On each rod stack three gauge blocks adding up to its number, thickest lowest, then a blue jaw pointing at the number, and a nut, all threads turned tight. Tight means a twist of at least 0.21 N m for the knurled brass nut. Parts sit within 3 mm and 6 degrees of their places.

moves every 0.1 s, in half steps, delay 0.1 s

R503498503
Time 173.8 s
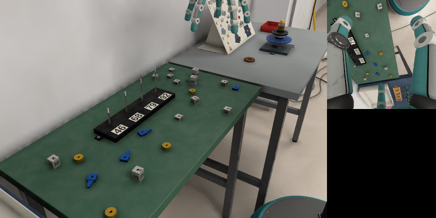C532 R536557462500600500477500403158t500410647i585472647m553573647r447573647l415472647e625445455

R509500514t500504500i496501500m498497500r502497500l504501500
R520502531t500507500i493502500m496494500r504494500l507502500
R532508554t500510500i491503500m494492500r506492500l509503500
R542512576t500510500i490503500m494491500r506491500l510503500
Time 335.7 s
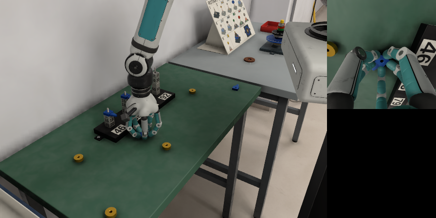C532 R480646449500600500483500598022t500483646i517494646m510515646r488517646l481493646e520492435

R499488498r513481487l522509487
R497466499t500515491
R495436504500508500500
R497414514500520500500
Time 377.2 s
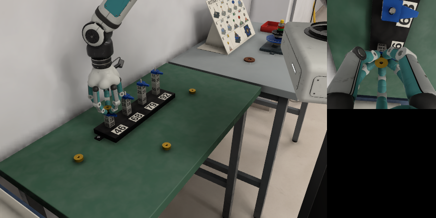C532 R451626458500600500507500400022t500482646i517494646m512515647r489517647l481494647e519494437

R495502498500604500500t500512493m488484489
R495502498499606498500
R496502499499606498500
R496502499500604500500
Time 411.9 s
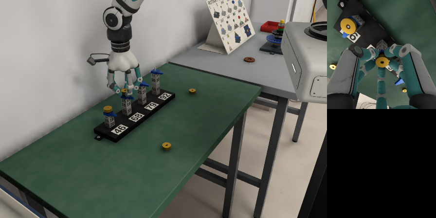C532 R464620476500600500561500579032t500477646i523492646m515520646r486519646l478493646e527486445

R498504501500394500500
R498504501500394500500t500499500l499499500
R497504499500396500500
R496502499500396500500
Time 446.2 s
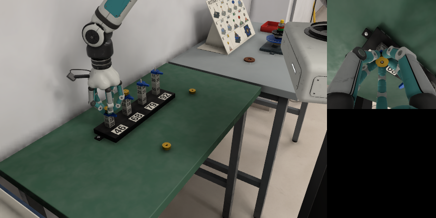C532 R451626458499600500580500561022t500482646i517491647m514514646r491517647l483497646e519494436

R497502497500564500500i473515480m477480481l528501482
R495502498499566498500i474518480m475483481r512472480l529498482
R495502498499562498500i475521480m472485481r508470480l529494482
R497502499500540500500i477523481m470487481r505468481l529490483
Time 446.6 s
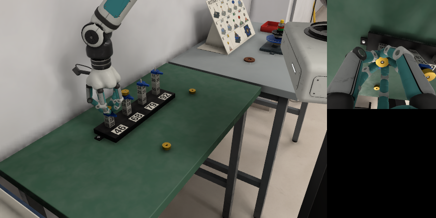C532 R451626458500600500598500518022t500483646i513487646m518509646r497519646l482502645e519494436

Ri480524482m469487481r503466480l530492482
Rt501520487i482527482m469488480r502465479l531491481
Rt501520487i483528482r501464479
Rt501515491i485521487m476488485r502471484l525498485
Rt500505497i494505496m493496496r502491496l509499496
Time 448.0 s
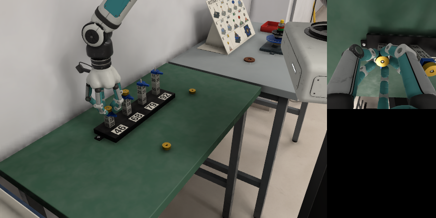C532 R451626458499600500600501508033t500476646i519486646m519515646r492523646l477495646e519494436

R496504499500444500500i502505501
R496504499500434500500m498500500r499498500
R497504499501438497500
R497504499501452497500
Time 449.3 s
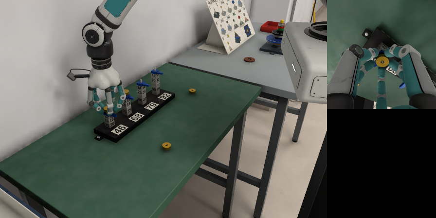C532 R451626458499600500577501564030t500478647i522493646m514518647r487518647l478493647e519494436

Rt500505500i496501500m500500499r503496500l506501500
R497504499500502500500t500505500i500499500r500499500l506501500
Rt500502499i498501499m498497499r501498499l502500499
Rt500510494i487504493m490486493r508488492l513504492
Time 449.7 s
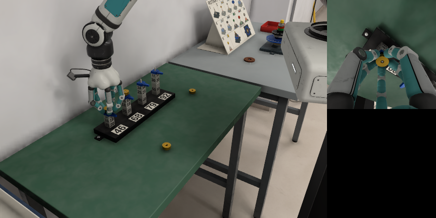C532 R451626458499600500578501563026t500481648i521493647m514519647r488517647l482494648e519494436

Rt500517489i476508485m483477485r515479484l523507484
R496504499499502498500m484479485r514481486l522507485
R496502499499504498500t500517490r514482486l522507485
R495502498500512500500i478508486m486479485
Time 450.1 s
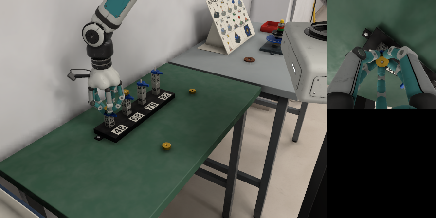C532 R451626458500600500578500562022t500482646i518494646m511517646r489515646l483495646e519494436

R495502498500524500500t500517490r515481486l523506485
R496502499500530500500t500518489i477509485m485478484r514480485l524506484
R496502499500528500500i477511484r513479484l525504484
R496502499500518500500t500520488i475513482m481477481r514476482l528504482
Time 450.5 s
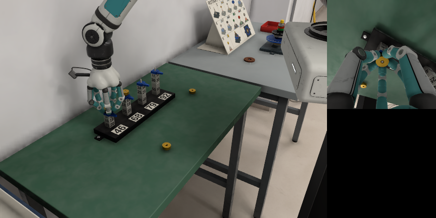C532 R451626458499600500588501548022t500482646i518491646m514515646r491516646l483497646e519494436

Rt500522486i472515479m478476478r515473479l530504478
Rr514472479
Ri473516479m477476478r513472479l530504479
Ri473517479
R496502499500508500500
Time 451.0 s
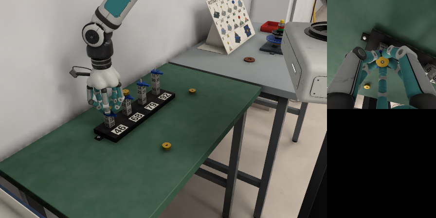C532 R451626458499600500590501543021t500483646i517491646m514515646r492516646l484496646e519494436

R496502499500514500500
R496502499500518500500i474518479m477477478r512471479l529505479
R496502499500516500500
R496502499500510500500
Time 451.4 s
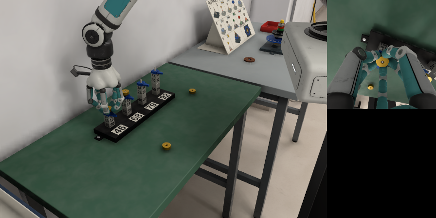C532 R451626458499600500594501535021t500483646i517491646m515514646r493517646l484496646e519494436

Ri474520479m475478478r510469479l529504480
hold
Rt501521486i475521478r509469478l529503479
Rt501516490i478514484m480483484r511476484l523503485
Rt500506497i493506496m493494496r503491496l508501496
Rt500499500i501500500m501500500r500499500l499500500
Rr499500500
Rt500499500m500501500r499500500
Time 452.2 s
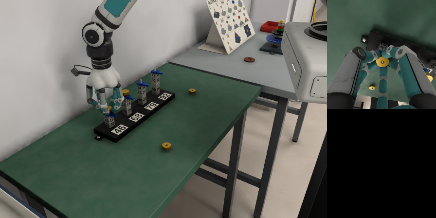C532 R451626458499600500594501533024t500482646i518490646m516515647r493518646l483496646e519494436

Ri501501499r499500499l500499499
R497502499t500498499i503500499m501503499r498501499l499499499
R497486499t500493499i508499500m502507499r494504499l493496499
R502468495501492497500t500489500i510500501m502508500r491505500l490495500
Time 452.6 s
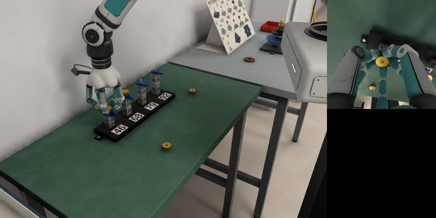C532 R451625458499600500595501532028t500479646i520490645m516517646r491520646l481495646e519494436

R529464479502460499500t500492501i507500502m501506501r493504501l492496501
R559474462500426500500t500496501i503501501r496502501
R579494453499404498500m499501500r499500500l499500501
R587514447499396498500t500501500
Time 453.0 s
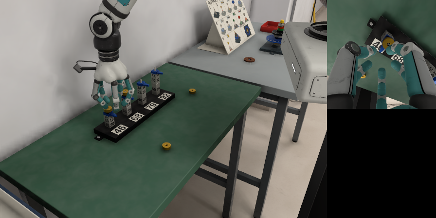C532 R460618453499600500576501565043t500470647i528490647m518523647r483524647l473491646e524484434

R589530447499396498500i500501500
R587536447499396498500
R587540447499394498500
R585540448500394500500
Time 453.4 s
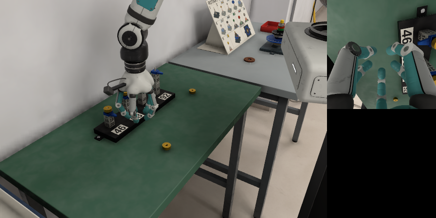C532 R480624442499600500507500600042t500471647i528491647m517523647r483524646l473491647e529476429

R580544450500396500500
R570548458499402498500
R545546471499428498500
R522540484500458500500
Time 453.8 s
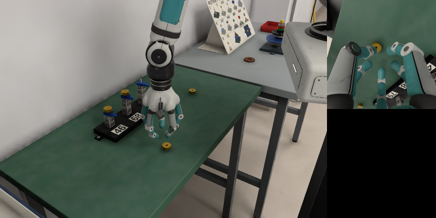C532 R497633433500600499438500578042t500471647i528491647m517523647r483524646l473491647e528475425

R506524494500482500500
hold
hold
hold
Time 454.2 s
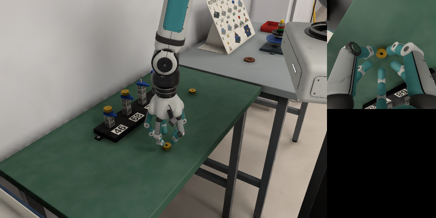C532 R499637432499600499428500570042t500471647i528491647m517523647r483524646l473491647e526478425

R495516498
R495528498
R495534498
R497536497
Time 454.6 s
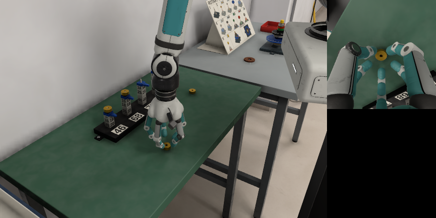C532 R499640432500600499429500570042t500471647i528491647m517523647r483524646l473491647e525481425

R497530497
R497520497
R497510497499500498500
hold
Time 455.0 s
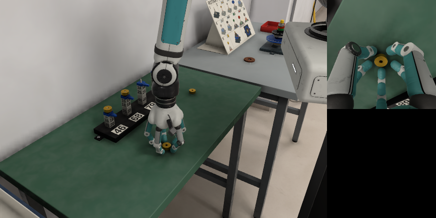C532 R499645432500600499429500570042t500471647i528491647m517523647r483524646l473491647e522485426

hold
Rt500502500i498501500m499499500r500499500l502501500
Rt500505500i495502500m497496500r502497500l505502500
hold
Rt500505500i495501500m497496500r502497500l505502500
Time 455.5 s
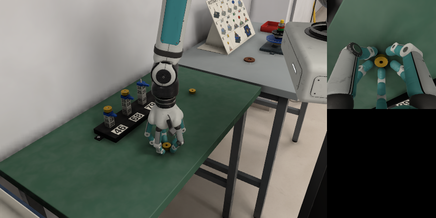C532 R499645432500600499429501570037t500474647i525492647m516522647r484522646l475492647e522486426

Rt500505500i495501500m497496500r502497500l505501500
Rt500505500i495501500m497496500r502497500l505501500
Rt500505500i495502500m497496500r502497500l505501500
Rt500505500i495502500m497496500r502496501l506502500
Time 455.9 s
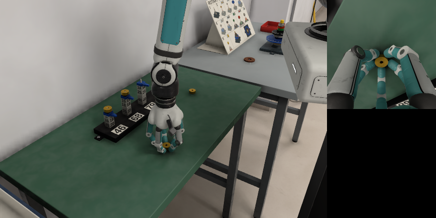C532 R499645432500600499429501570027t500480647i520493647m512517647r486519646l480494647e522485426

Rt500500499i494502499m500499499r502496500l501500499
Rt500499499i499500499r503496500
Rt500505498i494502497m496494497r503496498l508502497
Rt500512495i487505492m491488493r507491493l516505492
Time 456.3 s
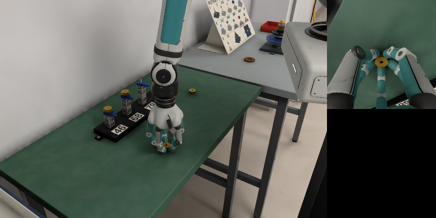C532 R499645432500600499429501570026t500479647i519494648m512517647r488517647l480494647e522485426

Rt500517492i479507488m487482489r511485489l523507488
Rt500517491i477507486m486481487r512483488l524507486
R497500499
R496482499i479506487
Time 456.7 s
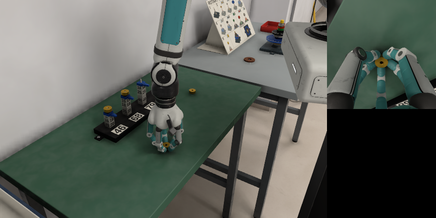C532 R499645432500600499429501570022t500482647i517495646m511515647r488516646l481495647e522486426

R495464504502494499500r513484488
R489452523502460499500
R480448545500424500500
R476452558500410500500
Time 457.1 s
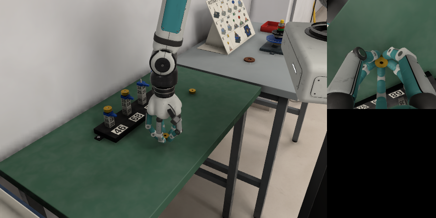C532 R498636435500600500416500554022t500482647i517495646m511515647r488516646l481495647e526480427

R475458560502410499500
R474462563502410499500
R474464565502408499500
R474466565500406500500
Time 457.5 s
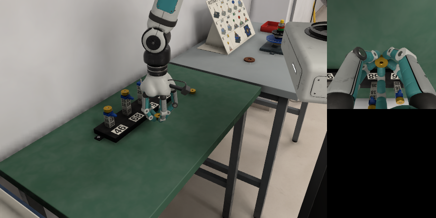C532 R493626449500600500401500489022t500482647i517495646m511515647r488516646l481495647e531474433

R475466566500408500500m486483488r514483488l524505486
R471466568502408499500
R471468568502406499500
R473468567502408499500
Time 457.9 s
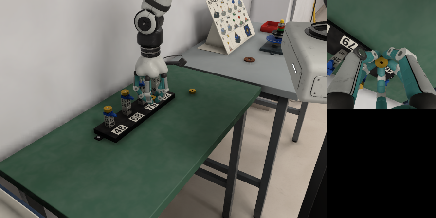C532 R487618464500600500430500428022t500482647i517495646m511516647r488516646l482495647e535471440

R474468569502408499500
R474472569502408499500
R474478569500408500500
R472484570500406500500
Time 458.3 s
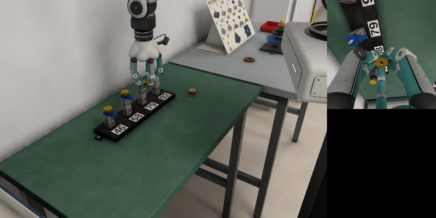C532 R482611479500600500492500400022t500482647i517495646m511516647r488516646l482495647e538472445

R472490570502404499500
R476502558502414499500
R483514540500432500500
R490516520500458500500
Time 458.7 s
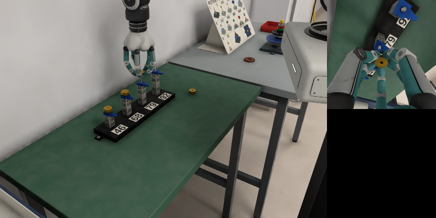C532 R477610493500600500554500416022t500482647i517495646m511516647r488516646l482495647e537476452

R495508508503482501500
hold
hold
R497504497
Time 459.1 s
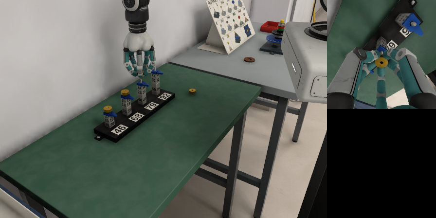C532 R477611495500600501565501424022t500482647i517495646m511516647r488516646l482495647e536478453

Ri480505488m485483488r514484487l525505485
R497506497
R497512499
R497518499
R496520499
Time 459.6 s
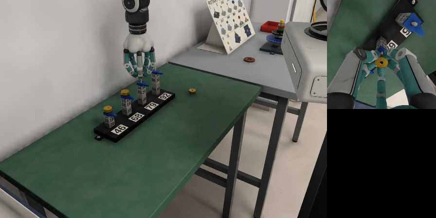C532 R477612495500600501565501424022t500482647i517495646m511516647r488516646l482494647e536478454

R496516499
R497514499
R497514499
hold
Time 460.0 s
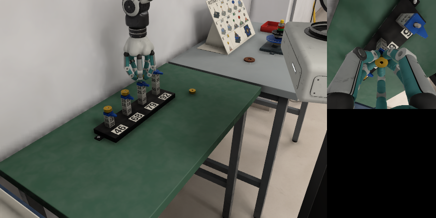C532 R477615495500600501565501424022t500482647i517494646m511516647r488516646l482494647e535480454

hold
hold
R497506497499500498500
R497508497
R497510497
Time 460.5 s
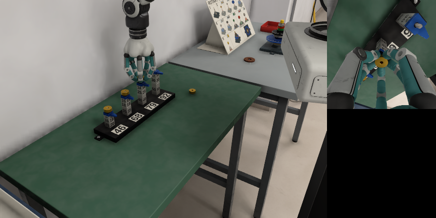C532 R477616495500600500565500424022t500482647i517494646m511516647r488516646l482494647e534481455

R497510497500504500500
R497508497500528500500
R497508497500558500500
R497508497500584500500
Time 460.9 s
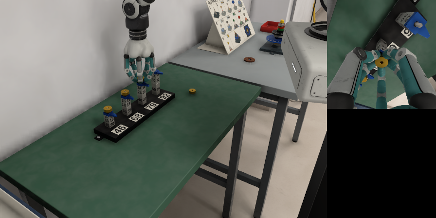C532 R477617495500600500558500419022t500482647i517494647m511516647r489516646l482494647e534482455

R497508497500598500500
R497508497500604500500
R497508497498606501500
R497508497498608501500i480507488m486482487
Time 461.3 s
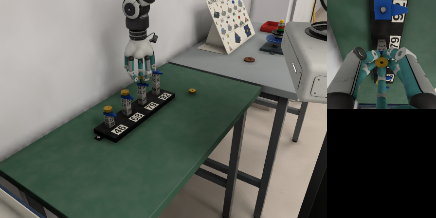C532 R477617495500600501494501400022t500482647i517494647m511516647r489516646l482494647e534482455

R497508497499608498500
R496508495499606498500
R496508495500606500500m486482487r512483488l525504485
R497508497500608500500
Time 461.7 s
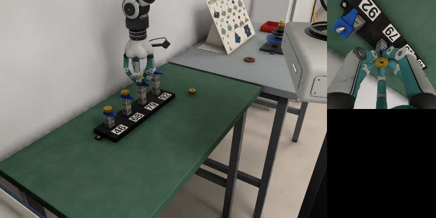C532 R477617495500600500425500434022t500482647i517494647m511516647r489516646l482494647e534482455

R497508497500608500500
R495508498500606500500
R495508498498606501500
R495508498498606501500
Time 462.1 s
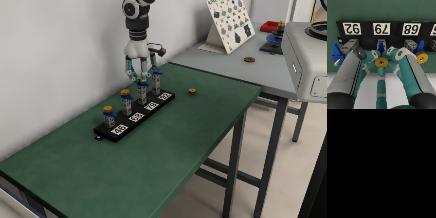C532 R477617495500600500400500506022t500482647i517494647m511516647r489515646l482494647e534482455

R495508498500606500500
R495508498500606500500
R495506498500608500500
R495506498500608500500
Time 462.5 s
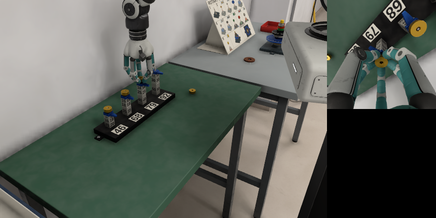C532 R477617495500600500434500575022t500482647i517494647m511516647r488515646l482494647e534482455

R495508498500606500500
R495506498500606500500
R496506499500606500500
R496508499500606500500
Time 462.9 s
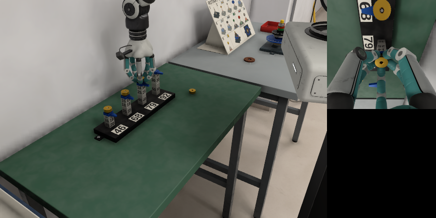C532 R477617495500600500507500600022t500482647i517494647m511516647r488516646l482494647e534482455

R497506499502608499500
R497506497502608499500
R497506497500606500500
R497506499500606500500
